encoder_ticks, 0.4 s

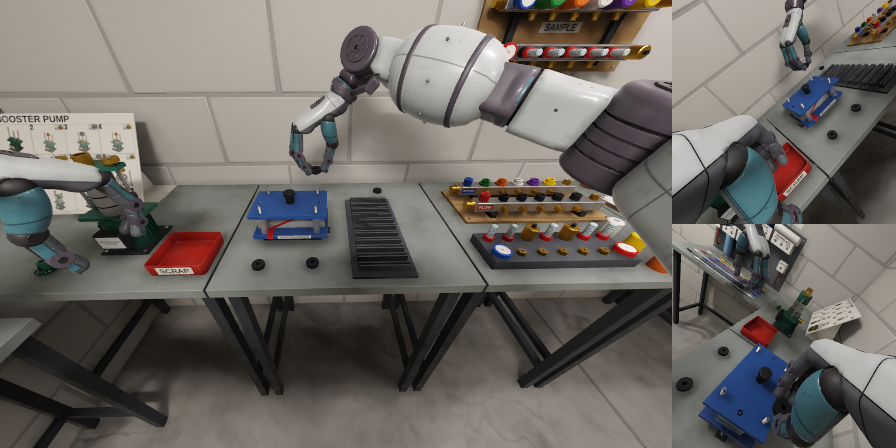R joints 135 26 -86 76 120 -72 -44, 819 37 998, 0 0 -100, -5 100 0, 20, tips 21 37 153, 34 77 155, 9 78 154. L joints 129 92 -68 137 89 -73 31, 533 346 998, 1 0 -100, -95 30 -1, 60, tips 21 -18 153, 30 -98 154, 5 -98 154. Torso joints 268. Base. Head -1 37. Camera 268 -2 1230, 79 -2 -61, -2 -100 0
3585,2345,1075,2912,3416,1226,1547,20,21,37,153,34,77,155,9,78,154,3511,3093,1269,3610,3059,1215,2399,60,21,-18,153,30,-98,154,5,-98,154,268,0,0,2048,2032,2474

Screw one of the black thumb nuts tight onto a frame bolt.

3575,2346,1077,2910,3415,1227,1543,6,23,49,150,33,70,153,9,73,152,3511,3092,1269,3610,3059,1215,2399,60,21,-17,153,30,-99,154,5,-98,154,268,0,0,2048,2031,2474
